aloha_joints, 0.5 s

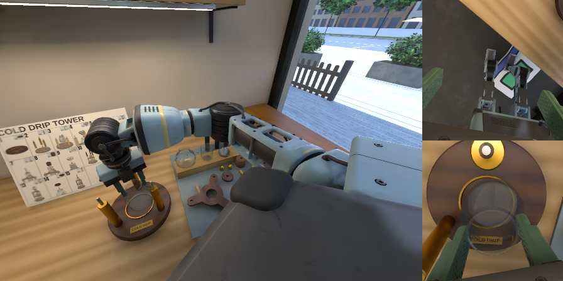R joints 107 28 -84 89 -97 93 -110, 540 -131 132, 0 -1 -100, -17 -98 1, 53. L joints 133 37 -63 119 125 -114 93, 329 160 404, 0 0 -100, 0 -100 0, 110. Torso joints 432. Base. Head -50 38. Camera 156 -66 555, 51 -60 -62, -77 -64 0
[2.313, 0.654, -1.091, 2.071, 2.176, -1.995, 1.618, 1.00, 1.861, 0.485, -1.471, 1.547, -1.685, 1.620, -1.912, 0.49, 0.432, 0.000, 0.000, 0.000, -0.874, 0.663]

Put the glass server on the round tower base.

[2.312, 0.654, -1.091, 2.072, 2.176, -1.994, 1.619, 1.00, 1.850, 0.462, -1.476, 1.533, -1.697, 1.607, -1.901, 0.40, 0.433, 0.000, 0.000, 0.000, -0.874, 0.661]
